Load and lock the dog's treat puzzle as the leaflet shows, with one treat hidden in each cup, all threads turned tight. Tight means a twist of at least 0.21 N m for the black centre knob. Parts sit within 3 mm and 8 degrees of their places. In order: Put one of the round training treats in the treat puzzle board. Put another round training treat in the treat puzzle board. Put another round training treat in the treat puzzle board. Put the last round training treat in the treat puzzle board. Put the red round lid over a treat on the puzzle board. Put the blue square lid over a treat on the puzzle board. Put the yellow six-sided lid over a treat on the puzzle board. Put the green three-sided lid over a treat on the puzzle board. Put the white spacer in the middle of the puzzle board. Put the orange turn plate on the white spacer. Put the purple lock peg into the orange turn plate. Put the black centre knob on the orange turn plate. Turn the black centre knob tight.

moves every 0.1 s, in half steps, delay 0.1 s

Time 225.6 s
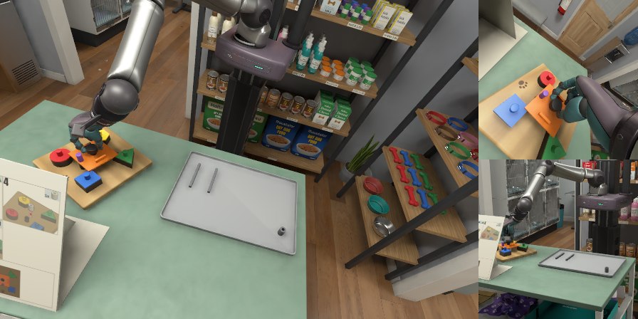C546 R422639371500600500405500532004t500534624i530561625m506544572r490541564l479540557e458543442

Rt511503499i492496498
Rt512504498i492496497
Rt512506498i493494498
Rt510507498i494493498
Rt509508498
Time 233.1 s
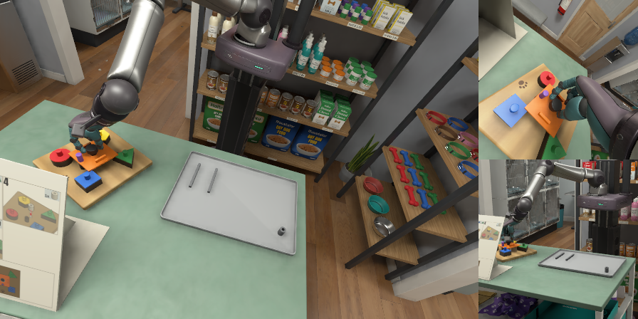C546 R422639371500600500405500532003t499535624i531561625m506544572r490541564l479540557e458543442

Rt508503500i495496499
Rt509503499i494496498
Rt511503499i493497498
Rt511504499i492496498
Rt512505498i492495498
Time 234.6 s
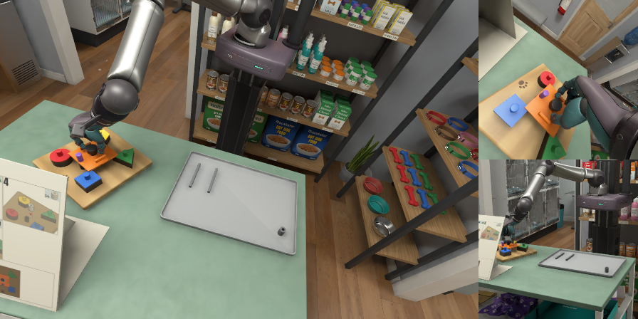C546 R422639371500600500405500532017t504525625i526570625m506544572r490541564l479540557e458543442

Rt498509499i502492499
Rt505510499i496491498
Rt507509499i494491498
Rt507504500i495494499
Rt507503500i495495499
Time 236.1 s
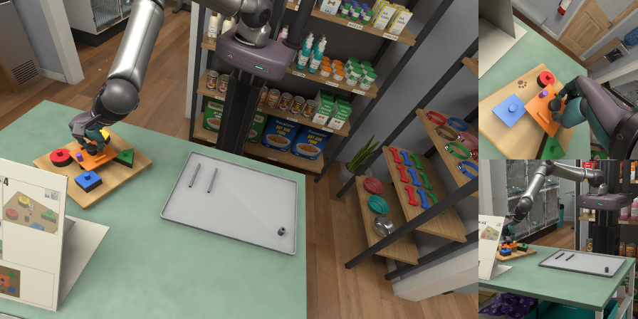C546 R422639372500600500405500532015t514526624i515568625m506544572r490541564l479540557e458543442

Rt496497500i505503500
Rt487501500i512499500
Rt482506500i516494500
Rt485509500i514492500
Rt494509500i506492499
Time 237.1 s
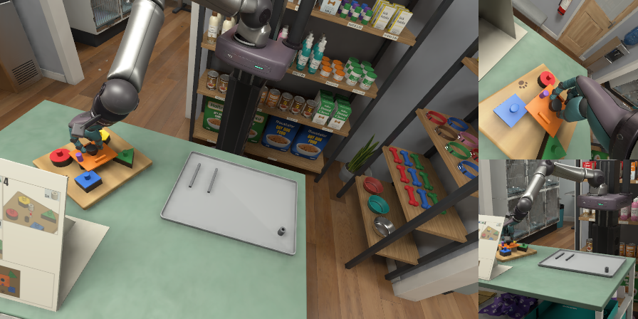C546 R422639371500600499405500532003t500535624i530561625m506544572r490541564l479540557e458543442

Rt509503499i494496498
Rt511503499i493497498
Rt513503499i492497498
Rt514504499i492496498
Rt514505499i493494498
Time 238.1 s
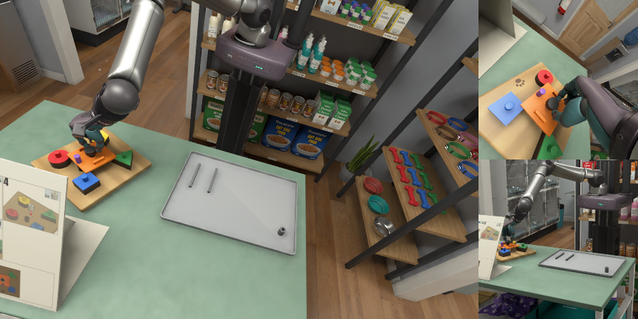C546 R422639372500600500405500532010t512530623i515565625m506544572r490541564l479540557e458543442

Rt503495500i499506500
Rt500497500
Rt498499500i500501500
hold
Rt501500500
Rt500499500i500499500m500500501r500500501l500499501
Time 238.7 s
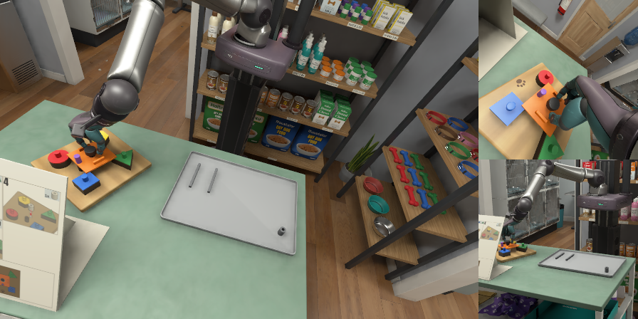C546 R422639371500600500405500532021t516522623i515573625m506544572r490541564l479540558e458543442

Rt499499501m500500502r500500502
Rt499494501i501504501
R500496500m500500501l500500501
R500492500i500504500
R499486498500496500500
R500482497500490500500
R499478496500482500500
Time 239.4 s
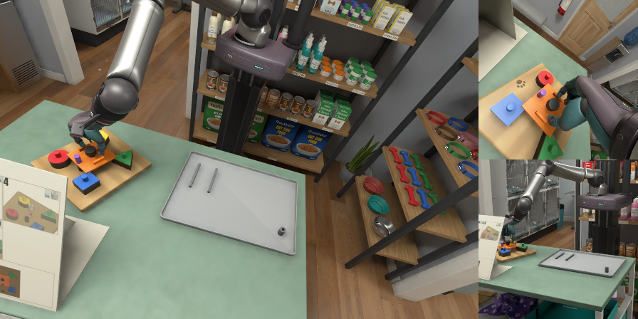C546 R422638371500600500405500531029t515517624i515577625m506544574r490541566l478540559e458542442

R500478497500474500500
R499478498500470500500
R500480500500466500500
R500484500500472500500
hold
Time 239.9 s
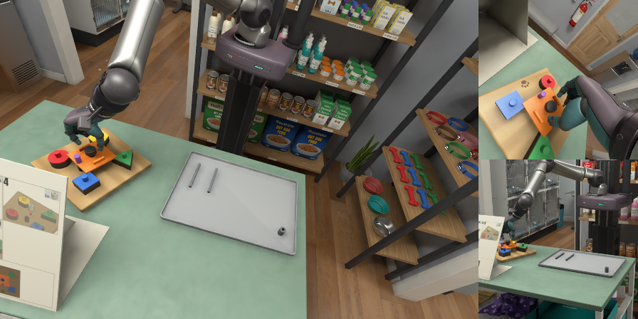C546 R422634370500600500401500514029t515517624i515578625m506544574r490541566l478540559e457538446

hold
hold
hold
Rt500498500i500503501m500499503
Rt500490501i502511501m499502518
Rt500480501i505517501m498520540
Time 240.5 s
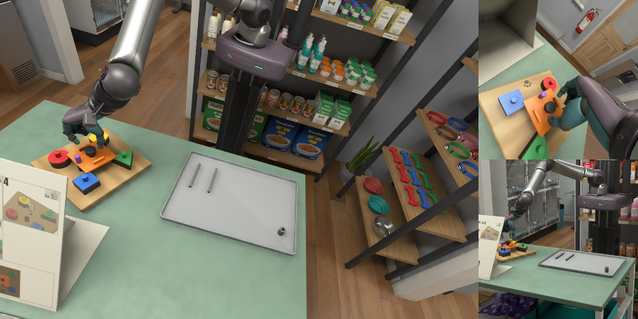C546 R421633370500600500400500507031t515515625i515580626m506543576r490541566l478540559e457536447

Rt500476498i506522498m499545545
Rt500482497i506514498m501553530
Ri504509498m502541510
Rm501522500
hold
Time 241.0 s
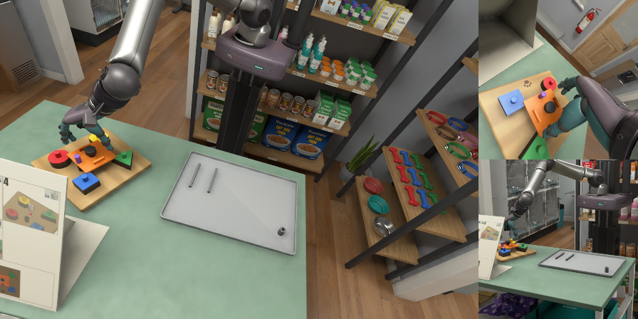C546 R421633370500600500400500507096t515489623i523603625m506597626r490541566l478540559e457536447

hold
hold
Rt500513501i500488501m500491500
Rt500517501i500484501m500487500
Rt500515501i500487500m500488500
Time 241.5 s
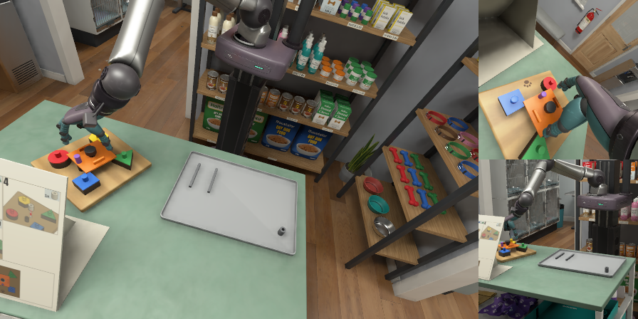C546 R421633370500600500400500507089t515495624i523597625m506601625r490541566l478540559e457536447

Rt500513500i500488500m500488500
Rt500513500i500487500m500488500
Rt500512500i500488500m500488500
Rt500509500i500495500m500488500
Rt500502500i500496500m500495500
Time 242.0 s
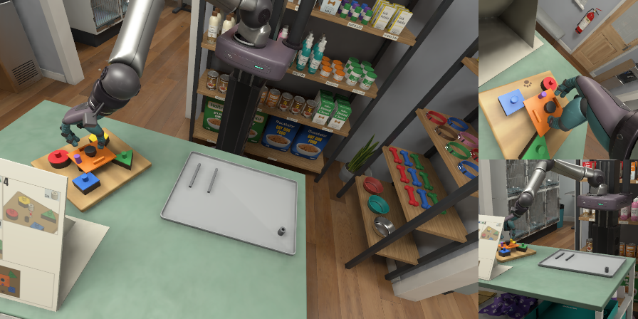C546 R421633370500600500400500507048t515516624i523577625m506581625r490541566l478540559e457536447

Rt500502500m500495500
Rm500499500
Rt500499500
Rt500502500i500498500m500499500
R501500502t500501500i500499500
R501504502t500504500i500499500
R501510502t500501500i500501500
R501514502t500499500
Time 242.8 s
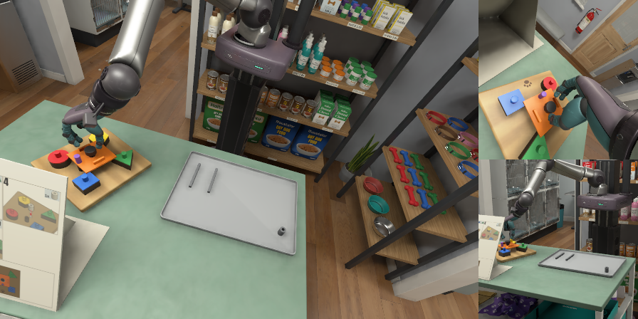C546 R421633370500600500400500507039t515520624i523573625m506574625r490541566l478540559e457536447

R501518502
R500520500t500499500
R500518500
R501514502
R501510502
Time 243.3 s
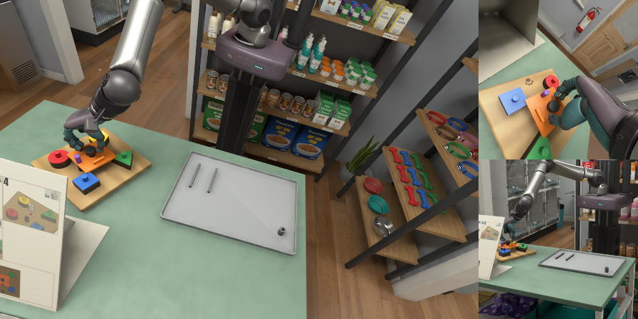C546 R421637370500600500400500507040t515520624i523574625m506574625r490541566l478540559e456539446

R502506503
hold
hold
hold
Rt500505500i500495500m501495500
hold
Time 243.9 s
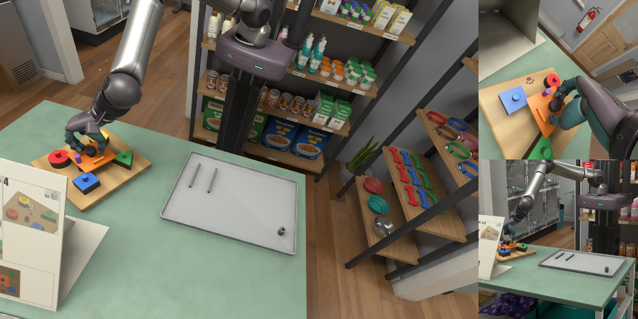C546 R421639370500600500400500507040t515520624i523574625m506574625r490541566l478540559e456540446

Rt500505500i500495500m500495500
Rt500504500i500495500m500495500
Rt500504500i500495500m500495500
Rt500499500i500495500m500495500
Rt500499500i501500500m500498500
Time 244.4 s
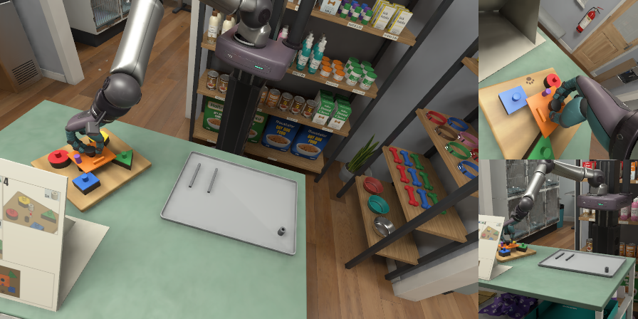C546 R421639370500600500400500507026t515526625i523567626m507566625r490541566l478540559e456540446

Rt501514497i499494498m500495498r500500499
Rt503531489i498487495m499488494r500500497l501500498
Rt505543479i497479492m499481490
R501500502t506542479i497479492r500500497l501500497
Ri497478492m499480491r500500497
R500502500500502500500r500500497l500500498
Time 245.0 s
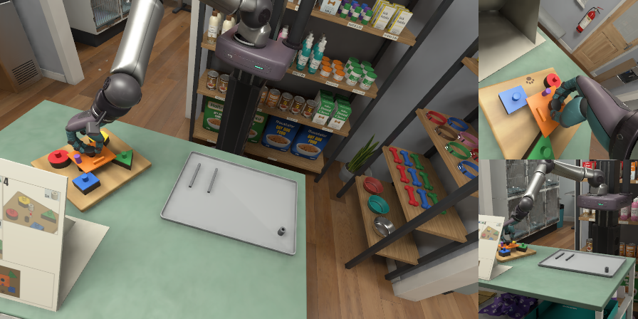C546 R422639370500600500400500507021t515529624i524565625m507564625r490541563l479540556e456540446

R500502500500510500500m498480490r500500497l500500498
R500504500500518500500r500500497l500501498
R500504500500524500500
R500502503500528500500t508541479r500501497l500501498
R500502503500528500500
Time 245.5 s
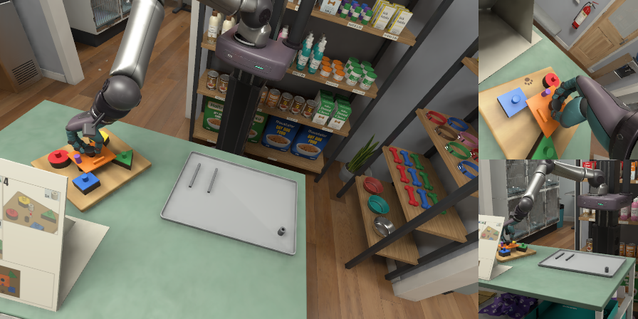C546 R422639370500600500401500517020t512529624i525564625m505564625r490541559l479541553e458542443

R500502503500528500500
R500502503500528500500t511541479i495479491r500501499l500501499
R500502503500528500500
R500502503500528500500
R501502504502528499500t513541479r499501499
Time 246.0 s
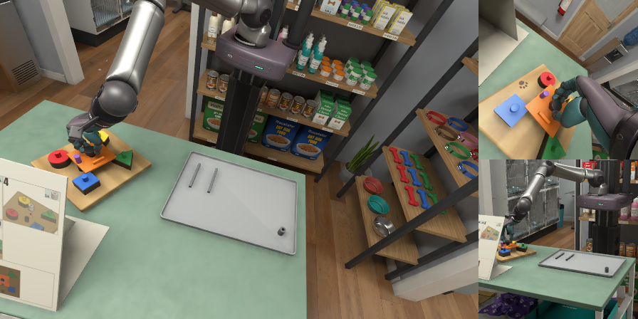C546 R422639370500600500407500536020t510529624i524564625m505564625r490542556l478542551e460545439

R501502504502528499500
R501502504500530500500
R501502504500530500500
R501502504500528500500t514541479i496478491
R501502504500522500500
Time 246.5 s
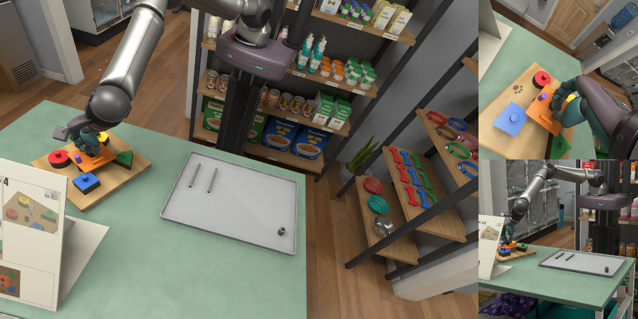C546 R422639370500600500415500552020t510529624i524564625m505564625r490543556l478542551e462548436

R501502504500516500500t515541478
R501502504500512500500
R501502504500512500500
R501502504500512500500t516542479
R501502504500512500500
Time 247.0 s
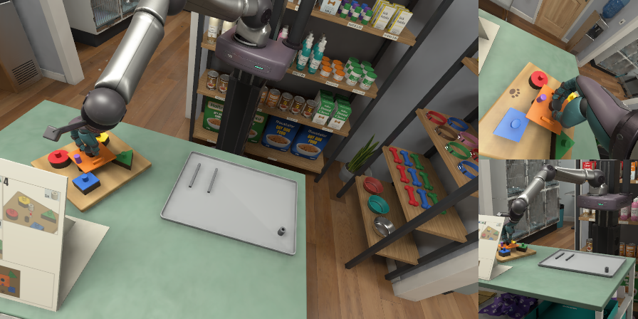C546 R422639370500600500421500561019t511529623i525564625m505564625r490543556l478542551e463550434

R500502503500510500500
R500502503502510499500
R500502503502510499500t517542478
R501502504500512500500
R501502504500512500500
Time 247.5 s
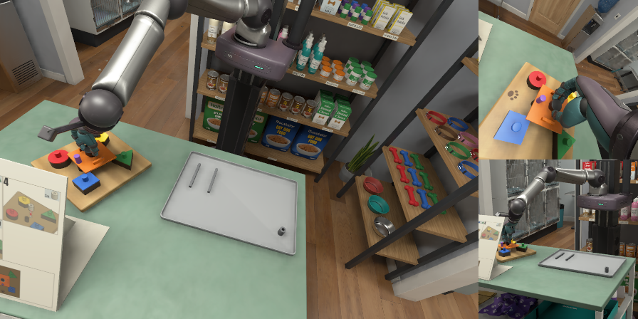C546 R422639370500600500425500566020t511529624i525564625m505564625r490543556l478542551e464552432

R501502504500510500500
R500502503500508500500i495477490
hold
hold
Rt517543477i500477491m500481491
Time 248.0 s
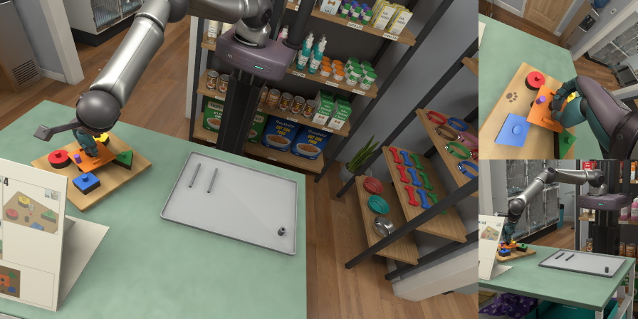C546 R421639370500600500429500570021t513529624i519565625m505563624r490543556l478542551e465553431

hold
hold
Rt513542478i499476491
R500500500500500500500
hold
